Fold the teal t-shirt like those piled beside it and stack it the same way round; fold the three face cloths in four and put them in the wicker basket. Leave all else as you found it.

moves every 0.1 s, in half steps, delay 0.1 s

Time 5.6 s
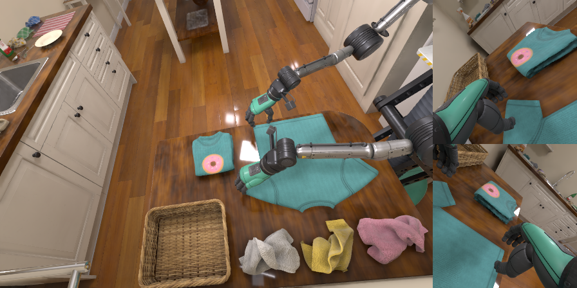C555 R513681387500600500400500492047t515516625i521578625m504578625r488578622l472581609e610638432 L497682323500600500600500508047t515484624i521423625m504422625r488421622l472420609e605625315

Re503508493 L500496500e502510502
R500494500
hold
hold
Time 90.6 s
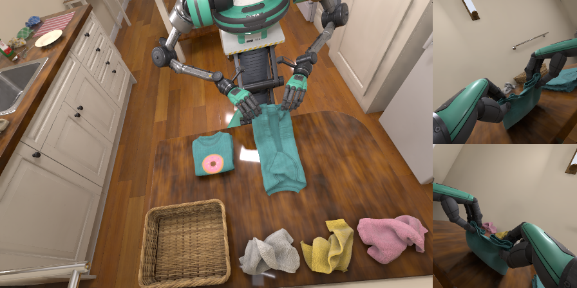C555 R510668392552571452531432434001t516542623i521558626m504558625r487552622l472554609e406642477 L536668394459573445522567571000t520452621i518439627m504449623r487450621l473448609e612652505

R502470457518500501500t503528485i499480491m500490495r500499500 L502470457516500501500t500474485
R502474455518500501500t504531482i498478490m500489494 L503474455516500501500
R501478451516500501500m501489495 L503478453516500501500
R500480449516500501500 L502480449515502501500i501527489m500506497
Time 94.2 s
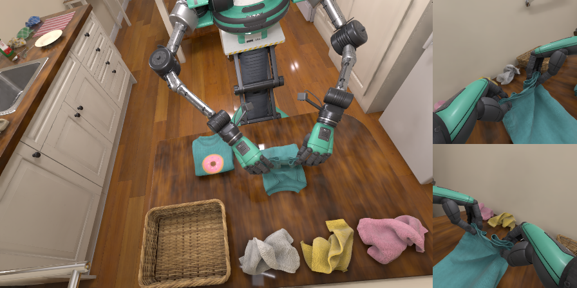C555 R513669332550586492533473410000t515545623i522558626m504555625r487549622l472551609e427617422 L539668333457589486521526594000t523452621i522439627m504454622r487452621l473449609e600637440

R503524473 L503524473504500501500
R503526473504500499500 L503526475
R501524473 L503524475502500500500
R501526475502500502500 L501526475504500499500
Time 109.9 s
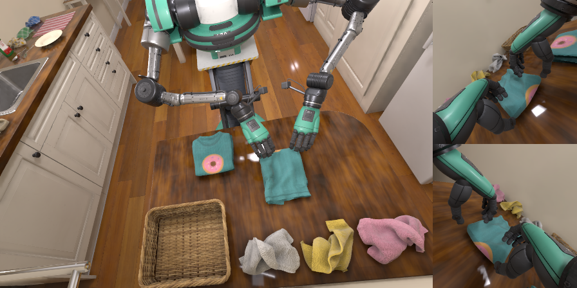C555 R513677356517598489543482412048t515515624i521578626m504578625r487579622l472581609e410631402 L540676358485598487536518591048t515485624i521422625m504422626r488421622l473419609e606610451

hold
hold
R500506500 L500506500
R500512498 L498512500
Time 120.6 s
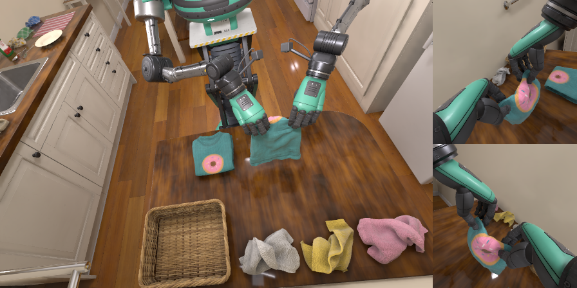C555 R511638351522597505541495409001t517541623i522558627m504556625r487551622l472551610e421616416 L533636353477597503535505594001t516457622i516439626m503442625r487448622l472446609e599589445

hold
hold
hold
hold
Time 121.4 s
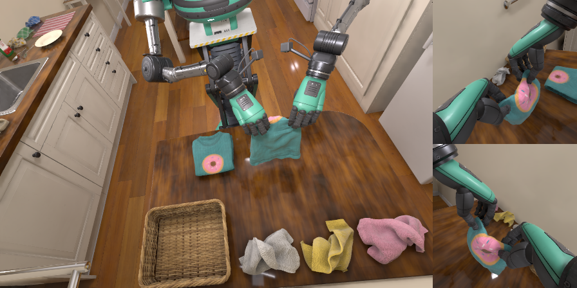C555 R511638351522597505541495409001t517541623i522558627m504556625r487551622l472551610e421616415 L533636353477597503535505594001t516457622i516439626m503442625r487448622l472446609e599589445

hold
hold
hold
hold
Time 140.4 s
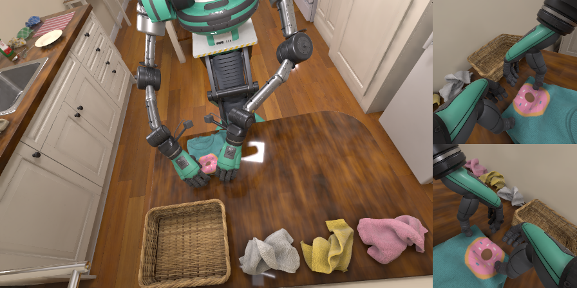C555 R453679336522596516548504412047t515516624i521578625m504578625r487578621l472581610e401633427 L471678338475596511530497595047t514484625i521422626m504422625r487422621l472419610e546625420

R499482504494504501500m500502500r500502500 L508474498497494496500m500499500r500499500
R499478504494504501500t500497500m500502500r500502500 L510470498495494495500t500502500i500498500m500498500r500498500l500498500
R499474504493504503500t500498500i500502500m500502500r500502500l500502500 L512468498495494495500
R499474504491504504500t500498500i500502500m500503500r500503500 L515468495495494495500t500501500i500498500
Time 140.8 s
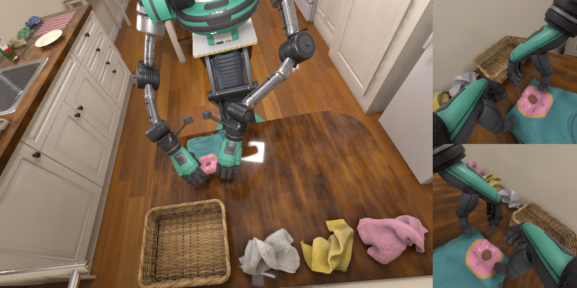C555 R453675336522597511545500411052t515513624i521580625m504580625r487581621l472583610e399633429 L473673338478597507526499596050t515486625i521421626m504420625r487420621l472418610e548625420

R499476506493504503500t500497500i500503500m500503500r500503500l500503500 L517472493495494495500
R499476506492504502500 L521478494495492495500
R499480506490506502500t500496500i500504500m500504500r500504500l501503500 L523478494495492495500
R500486508488506502500t500498500i500502500m500502500r500502500 L525478493495492495500t500501500m500499500r500499500l500499500
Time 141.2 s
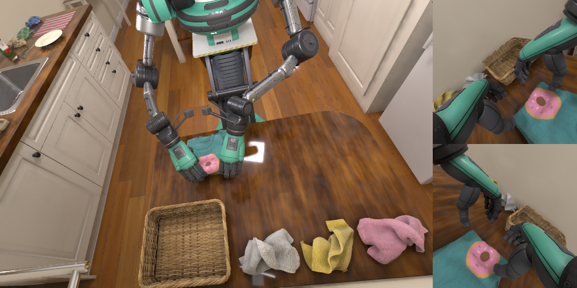C555 R452670337520598504542495409058t515511624i521583625m504583625r487584621l472586610e397634432 L477667336481598503521501598052t515486625i521420626m504420625r487419621l472417610e551624420

R500490510488506502500t500496500i500504500m500504500r500504500l501502499 L528478488495492493500e517488495
R500494512490508502500t500498500i500502500m500502500r500502500l500501500 L530480488495492493500
R503494514488508502500t500495500i500505500m500505500r500505500l500504499 L532480488495492495500
R503496516488508502500t501498500i500502500m500502500r500502500l499504499 L536480487495492495500t500501500i500499500
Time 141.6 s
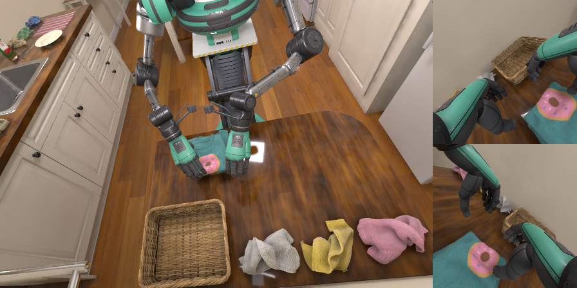C555 R452668339518598495537488408065t514507624i521587625m504587625r487587621l473587610e395636437 L483663334485599498516505599053t515487625i521420626m504419625r487419621l472416610e554622420

R503496518488508502500t501495500i500505500m500505500r500505500l499506498 L540480484495492493500
R504496520488508502500t500498500i500502500m500502500r500502500l500502499 L541480482493492493500r500499500
R506496521486508503500t500494500i500505500m500505500r500505500l500505498 L543482481493492493500
R506496523486508503500t500498500i500501500m500501500r500501500l500501499 L545484481495492495500
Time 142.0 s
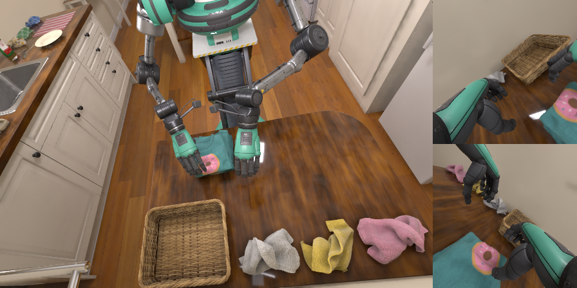C555 R453668343516598485532480407073t515503624i521591625m504591625r487592621l472593608e394638443 L492659330490599492510509599054t515488625i521419626m504419625r487418621l472416610e558621420

R507498525488508500500t500494500i500505500m500505500r500505500l500505498 L547484481495492495500
R509498525488508500500t500498500i500502500m500502500r500502500l500502499 L549486478495492495500t500501500i500499500m500499500l500499500
R509498527488508502500t500495500i500506500m500506500r500506500l500504498 L549488478495492495500
R510498529488508502500t500498500i500502500m500502500r500502500l500501500 L551490478495492495500
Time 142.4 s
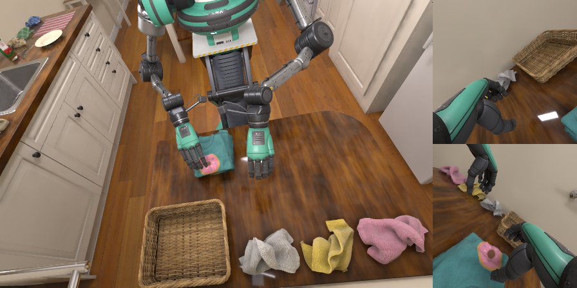C555 R454667347514596475527472408082t515498624i521595625m504595625r487596622l472597606e395641451 L502656325494599488504512599055t515488625i521419626m504419625r487418621l472416610e561619420

R510500529488510500500t500495500i500505500m500505500r500505500l500504498 L549490478495494495500
R510500529488508500500t500498500i500502500m500502500r500502500l500501500 L548490476495494497500r500499500
R509500527488508500500t500496500i500503501m500505500r500505500l500503498 L550492476495494497500
R511500526488508500500i500502500m500503500r500502500l500502499 L549494478495496497500e518488501
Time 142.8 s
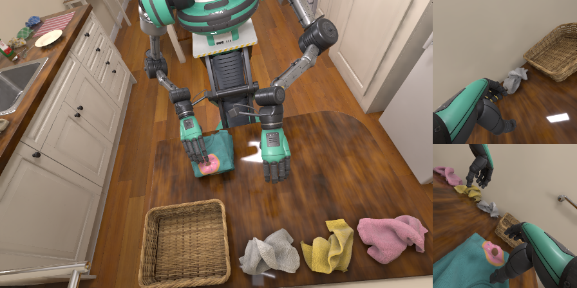C555 R456666353512593465521464409091t515494624i521600625m504600625r487600622l472600605e399644460 L513654320498599484500516599056t515488625i522418626m504418625r487417621l472415610e565618420

R511500526490508502500t500496499i500503500m500504500r500504500l500503498 L547496479496496499500e518488501
R509500527490506502500t500498500 L545498479496496499500t500501500i499499500m500499500
R508500523492506500500t500497499i500503499m500503500r500503500l499504498 L541498480496496499500
R508502521492504500500t500499500i500501500m500501500l499503498 L537498483496498499500
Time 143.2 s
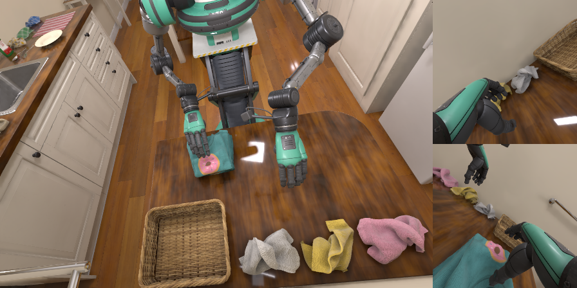C555 R458666358509590458517457411096t515490624i521604625m504604625r487604622l473600604e403646470 L523653316500598482497518598056t515489625i521418626m504418625r487417621l472415610e568616421

R508502519494504499500t500498499i500502499m500502500r500502500l499504498 L532498486498498498500
R505500517494504501500t500499500 L528500486498498498500
R504498509 L517498491
hold
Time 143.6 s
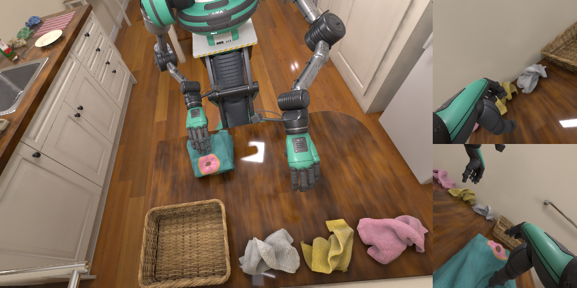C555 R459666362508588453514453413096t515488623i521602625m504606625r487607622l472605602e407646476 L529653312501598480496520598057t515489625i521417626m504417625r487417621l472415610e570615421

hold
hold
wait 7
Rt507504502i500506498m500501500
Rt537527501i501514494m500509498r500504499l500501500
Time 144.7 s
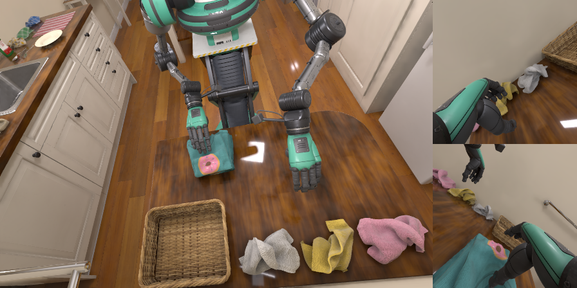C555 R460666362507588453514453413096t515488623i521602626m504606625r487607622l472604602e408646477 L530653312501598479496521598057t515489625i521417626m504417625r487417621l472415610e570615421

Rt558557487i503530484m501523495r499512496l497504497
Rt552583467i505536475m501534488r497528485l493511491
Rt513590452i505530476m501536480r496531479l491514488
Rt484567461i503517483m500520486r497523483l491515486
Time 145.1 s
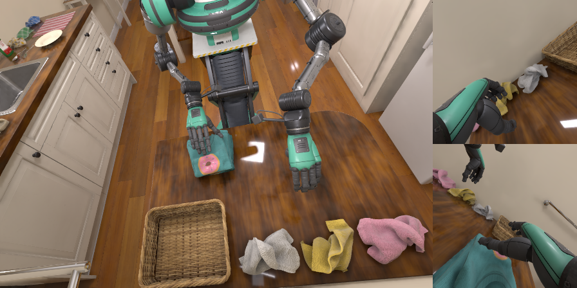C555 R460666362507588453514453413067t579552605i525633608m504634618r485626614l468609599e408646477 L530653312501598479496521598057t515489625i521417626m504417625r487417621l472415610e570615421

Ri501505494m500510491r498513488l494509490
Ri501503496m500506494
Rt494503499l498504496
R500504500
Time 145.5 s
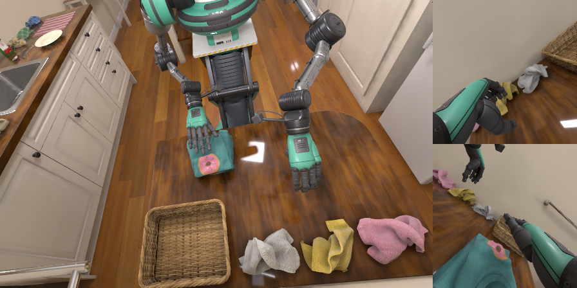C555 R460666362507588453514453413028t557603575i526640601m504651604r483644598l461618591e408646477 L530653312501598479496521598057t515489625i521417626m504417625r487417621l472415610e570615421

R500512500i500503496
R500520498l500500499
R497526496
R497530496
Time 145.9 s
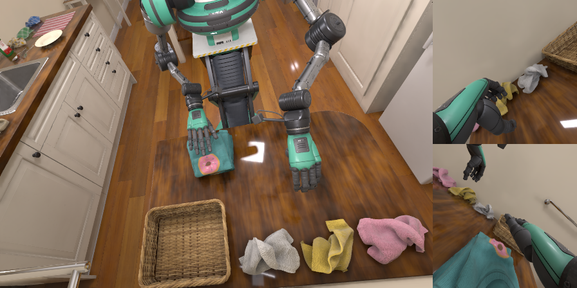C555 R460669361507588453514453413028t555604575i526640601m504653602r483645598l461619590e408646477 L530653312501598479496521598057t515489625i521417626m504417625r487417621l472415610e570615421

R500534498l500503496
R500536498l499505494
R497536496e502500502
R497536496e504500499
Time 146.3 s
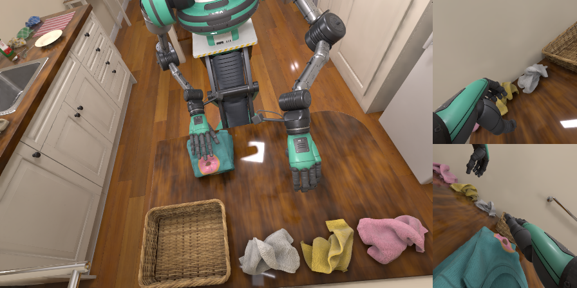C555 R459677361507588453514453413028t555604575i526640601m504653602r483645598l461619590e410647478 L530653312501598479496521598057t515489625i521417626m504417625r487417621l472415610e570615421

R497536496e508502500
R499534496e511502502
R500532498e510502500
R498526498
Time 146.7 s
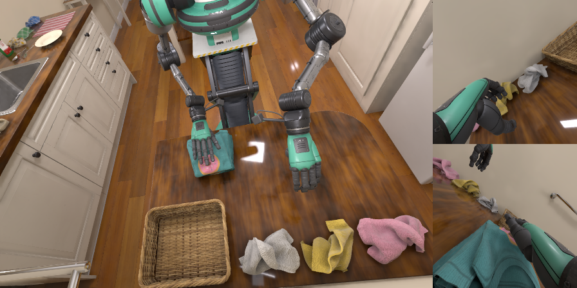C555 R459684360508588453514453413028t555604575i526640601m504653602r483645598l461620589e411647478 L530653312501598479496521598057t515489625i521417626m504417625r487417621l472415610e570615421

R498522498
R500514498
hold
hold
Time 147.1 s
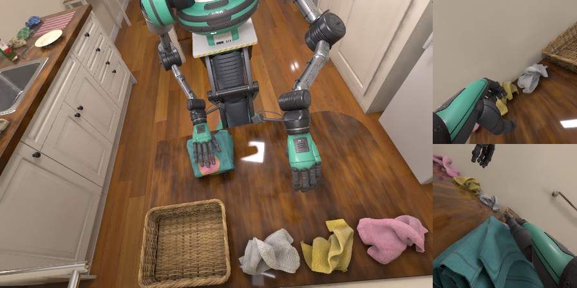C555 R459688360508588453514453413028t555604575i526640601m504653602r483645598l461620589e413647478 L530653312501598479496521598057t515489625i521417626m504417625r487417621l472415610e570615421

hold
R500502500
R500508500
R500510500
R500510500e495500497
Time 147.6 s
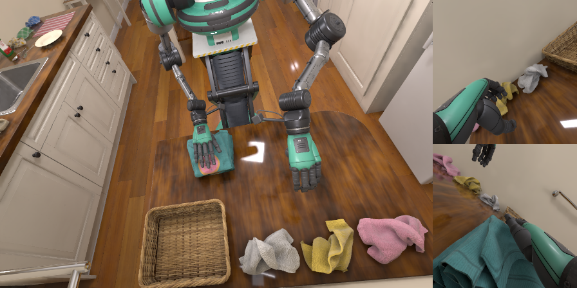C555 R459690360507588453514453413028t555604575i526640601m504653602r483645598l461620589e413647478 L530653312501598479496521598057t515489625i521417626m504417625r487417621l472415610e570615421

R498512500e491500496
R498512500e491500496
R500510500e497500496
R500510500e502500498
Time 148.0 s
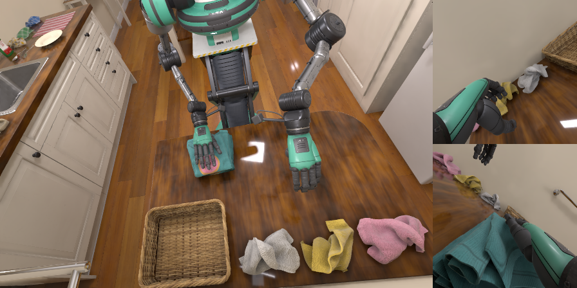C555 R459692360508588453514453413028t555604575i526640601m504653602r483645598l461620589e412647477 L530653312501598479496521598057t515489625i521417626m504417625r487417621l472415610e570615421

R500512500e504500501
R500512500e506500501
R500510500e504500499
R500510500e500500498
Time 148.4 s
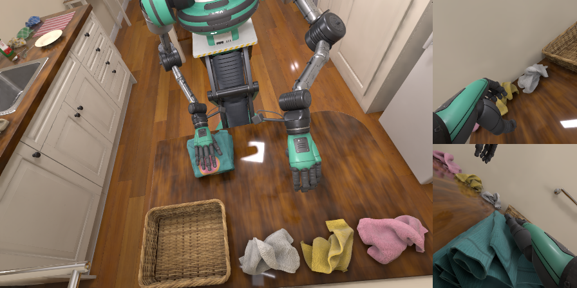C555 R459694360508588453514453413028t555604575i526640601m504653602r483645598l461620589e413647477 L530653312501598479496521598057t515489625i521417626m504417625r487417621l472415610e570615421

R500512500e495500495
R500512500e495500495
R500510500e497500496
R500512502e502502500
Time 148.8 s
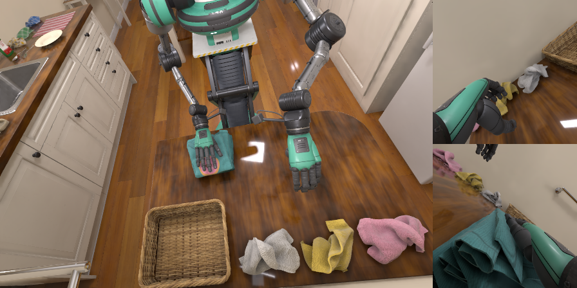C555 R459697360507588453514453413028t555604575i526640601m504653602r483645598l461620589e413647476 L530653312501598479496521598057t515489625i521417626m504417625r487417621l472415610e570615421

R500512500e506502501
R500512500e508502500
R500508500e506500501
Rl499503496e502500500
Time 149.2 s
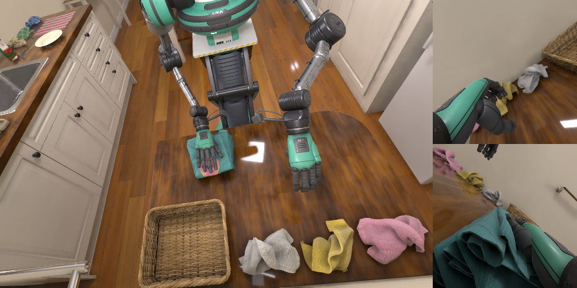C555 R459699360508588453514453413028t555604575i526641601m504653602r483645597l461620588e414648476 L530653312501598479496521598057t515489625i521417626m504417625r487417621l472415610e570615421

Ri501503496l499503495
Ri501504495l499503495
Ri501504494l499503495
R500494500i500503496l500501497
R500482500i500501499l500501496
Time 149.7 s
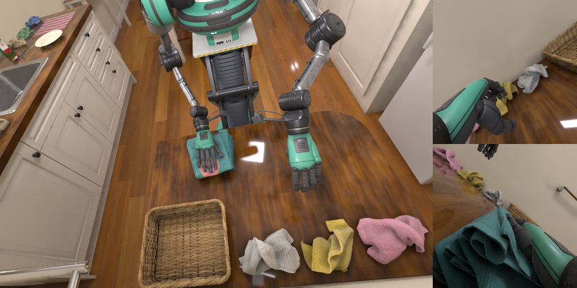C555 R459700360508588453514453413029t555604574i527642599m504653602r483645597l460622586e414648476 L530653312501598479496521598057t515489625i521417626m504417625r487417621l472415610e570615421

R500472500i500500499l500500499
R500466500l500501498
R500460500i500501498l500501500
R500454500
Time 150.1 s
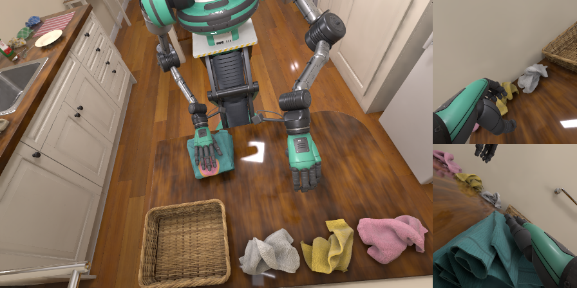C555 R459694360508588453514453413029t555604575i527642598m504653602r483645597l460623585e411647476 L530653312501598479496521598057t515489625i521417626m504417625r487417621l472415610e570615421

R502450502
R502448502l500499500e476494492
R502448500l500499500e475494488
R504446497l500500499
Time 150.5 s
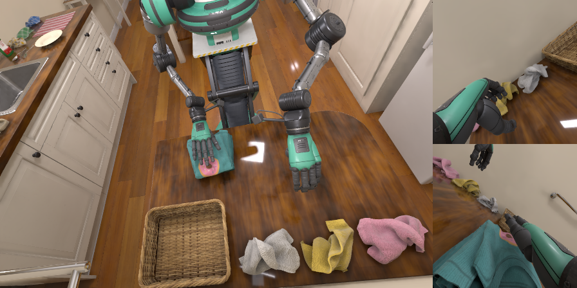C555 R459683360507588453514453413029t555604575i527643597m504653602r483645597l460623586e406646475 L530653312501598479496521598057t515489625i521417626m504417625r487417621l472415610e570615421

R509446496502500500500
R513448495504498499500
R513450495504498501500
R515452495506498501500l500500501
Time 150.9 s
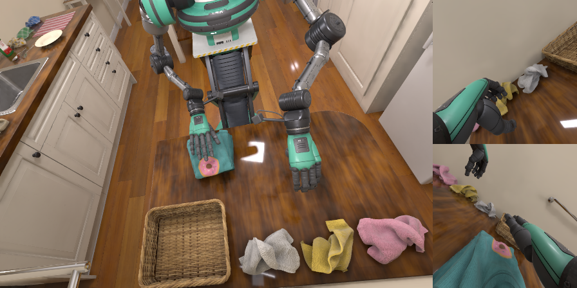C555 R461672359508589455514454412029t555604575i527643597m504653602r483645597l460623585e403645471 L530653312501598479496521598057t515489625i521417626m504417625r487417621l472415610e570615421

R517456495506500501500
R515460495504500501500
R516466497504498501500
R512472498
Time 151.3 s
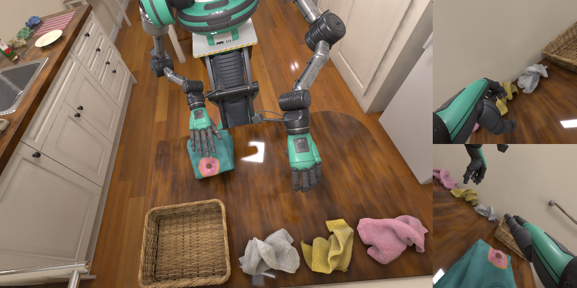C555 R464663358507591458515458411029t555604575i527643597m504653602r483645597l460623585e404646466 L530653312501598479496521598057t515489625i521417626m504417625r487417621l472415610e570615421

R508482498
R504490497l500500499
R500498500502500500500
R500500500
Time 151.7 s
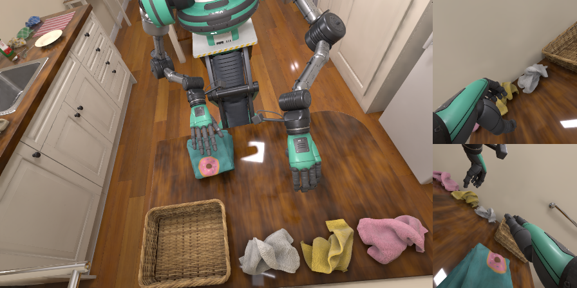C555 R466660358507591459516459410029t555604575i527643597m504653602r483645597l460623585e405646463 L530653312501598479496521598057t515489625i521417626m504417625r487417621l472415610e570615421

hold
hold
Rt504498501i500498502l500500501
Rt520479513i498490511m500492507r500497503
Rt520449532i496477521m500477517r502488511l502497504
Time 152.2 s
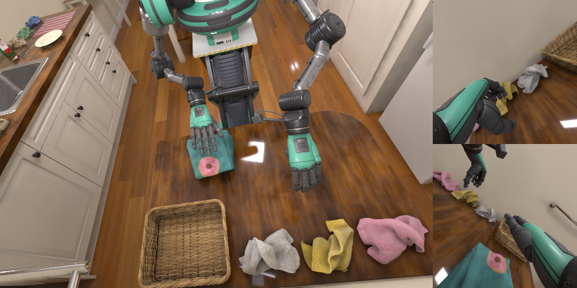C555 R466660358507591460516459410030t556603575i527643597m504653602r483645597l460623585e405646462 L530653312501598479496521598057t515489625i521417626m504417625r487417621l472415610e570615421

Rt497421545i495468523m500467518r504474519l506491510
Rt453408539i496475516m500464516r504469519l510485515
Rt442428520i498483508l509488511
Rt455458504m500485504r502485506l505493506
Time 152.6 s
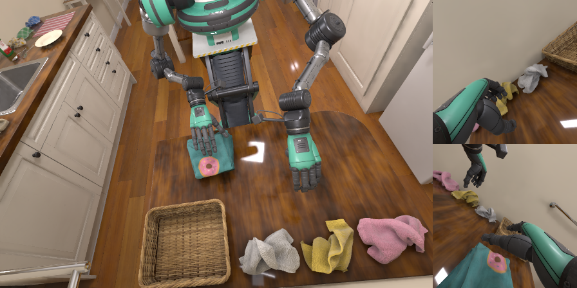C555 R466660358507591460516459410070t562531620i522611622m504621621r486622615l466615594e405646462 L530653312501598479496521598057t515489625i521417626m504417625r487417621l472415610e570615421

Rt479482497l502497502
Rt492494498l501496503
Rt497499500i500499501m499498500r500498501l502496503
R506494499500498500500 L504500501498498500500
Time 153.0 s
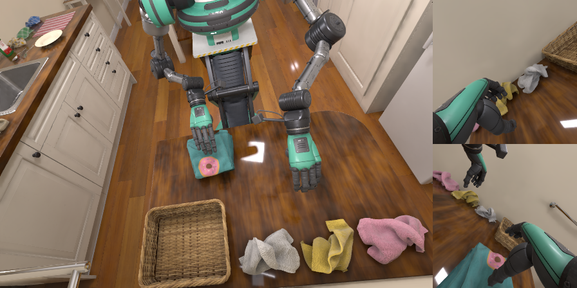C555 R466660358507591460516459410096t516489623i521606624m505606625r488607621l471607601e405646462 L530653312501598479496521598057t515489625i521417626m504417625r487417621l472415610e570615421

R512490498t500503501i500497501m500497500r500496500l501496502 L509500502498496500500
R518484497500496500500m500497500 L515500503496494501500t500499500i500501500m500501500
R522482496500494500500i500495501m500498500r500499500l500499500 L517500505496492499500r500501500l500501500
R526478497500492500500t500503501i500498501r500497500l500498501e501498473 L518502507496490499500t500496500i500502500
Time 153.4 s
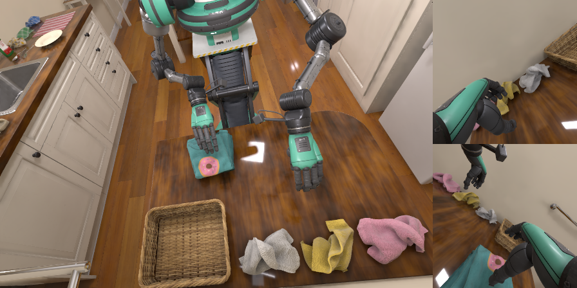C555 R468658357508591460517459410096t515490624i521603625m504604625r488603622l472602603e406646461 L531653312501597478494522597057t515489625i521417626m504417625r487417621l472415610e571615422

R528476497502492500500t500510502i500495501m500498500r500494500l500496502 L519502504494490499500t500499500m500501500r500502500
R527476495502492502500t500504500i500496500m500496500r500495500l500496503 L521502504494488499500t500497500m500502500l500501500
R531474494500490502500t500503500m500495500r500495500l500495503 L523500506494488499500t500499500i500501500
R533472494500490500500t499500499i500498499m500495500r500495500l500496502 L525502505494488499500t500496500i500502500r500501500l500501500
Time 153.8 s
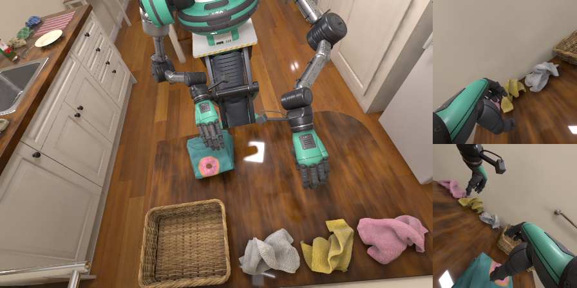C555 R474654356510592462523460411086t516498626i521597626m504601625r488598622l472598605e407646455 L536653313504596474486526595053t515487625i521419626m504419625r487418621l472416610e572617424

R534472496502490500500t499502499i500497499m500495500l500499501 L525502505494488499500t500499500m500501500r500502500
R534474496502490500500t500503500i500496500m500495500r500495500l500497501 L523502506493488497500l500501500
R532474496500490500500t500505500i500495500m500495500r500495500 L523502506493488497500m500502500
R529474494500492500500t500505500i500494500m500495500r500495500l500495502 L522502506494488499500m500501500l500501500
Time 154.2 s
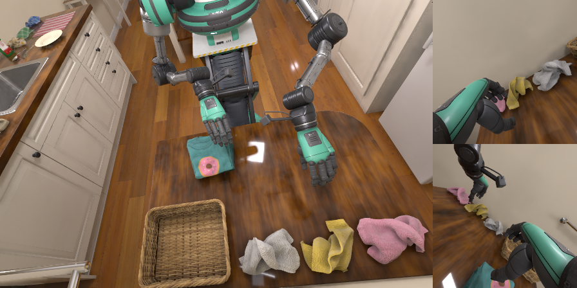C555 R481648355512592463529461413080t515499624i521593625m504595625r488593621l472595607e411646448 L541654314507595470478531593050t515485625i520421626m504420625r487420621l472417610e574619427

R529476494502492500500t500506500m500495500r500495500l500496501 L522502506494490499500r500501500
R527478495502492500500i500495500m500495500r500495500l500497500 L519500504495490497500t500499500i501501500m500501500l500501500
R524480497500494500500t500504500i500495500m500495500r500495500l500496500 L517500503495492497500t500500499
R520482498500494500500t500504500m500495500 L513502504496494499500t500495499i500503499l500501500e505498503
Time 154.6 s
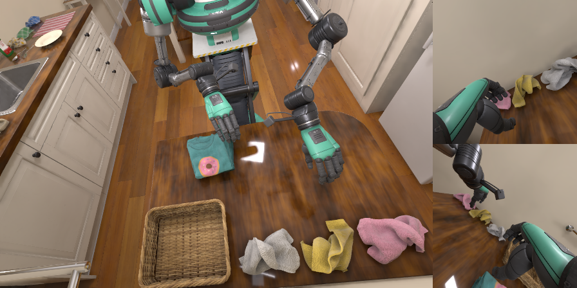C555 R487643354514592465535462414068t515505625i521587625m504589625r488587621l473587609e414645443 L546654315511594466471535589049t515485625i521421626m504421625r487421621l472419610e575620429

R516486499t500504500i500497500m500496500 L513502504498494498500t500499500i500501500e507498503
R510490498500498500500t500501500m500499500 Le502498500
Rt500508500i500495500m500498500 L502500502500498500500
R500498500t500501500i500499500m500499500 L500498500t500501500
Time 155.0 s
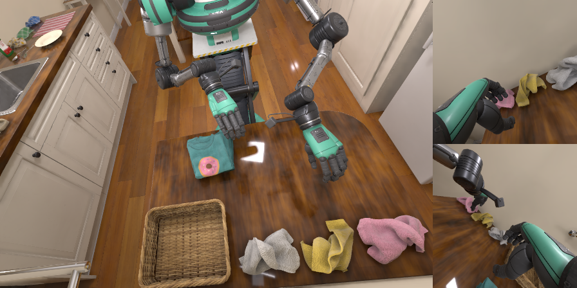C555 R491640353515593465537462415060t515509625i521583625m504584625r488584621l472585609e417644440 L548654316513593465468537587046t515483624i521423625m504422625r487421621l472419610e576620429

Rt500508500i500496500m500497500
Rt500498500i500502500m500499500
hold
Rm500501500 B502500500
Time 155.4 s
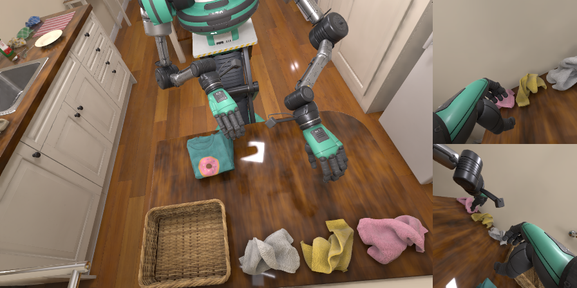C555 R491640353515592465537462415053t515513625i521581625m504582625r488584621l472585609e417644440 L548654316513593465468537587047t515484624i521422626m504422625r487421621l472419610e576620429

B509500500
B518500500
B526500500
B530500500
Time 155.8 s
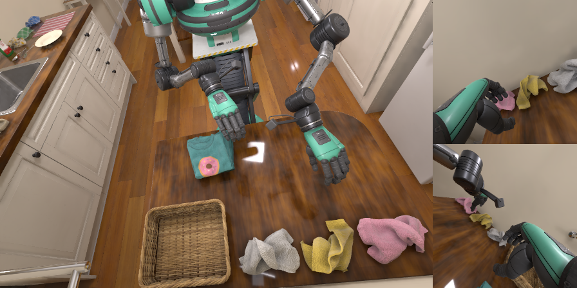C555 R491640350515592465537461416057t515511625i521582625m504583625r488584621l472585609e417644436 L549653312513593464468538587047t515484624i521422626m504422625r487421621l472419610e576620426

B528500500
B521500500
B511500500
hold
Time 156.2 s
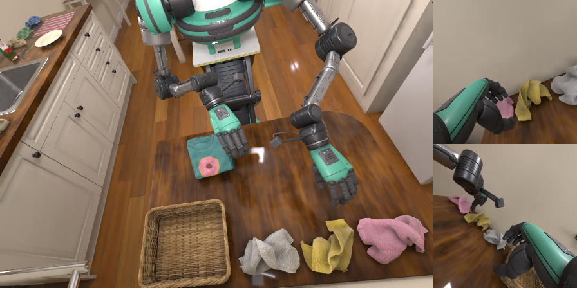C555 R492641337515593466537462415057t515511625i521582625m504583625r488584621l472585609e418644425 L549655299513593465468537587047t515484624i521422626m504422625r487421621l472419610e577620415

hold
hold
hold
hold
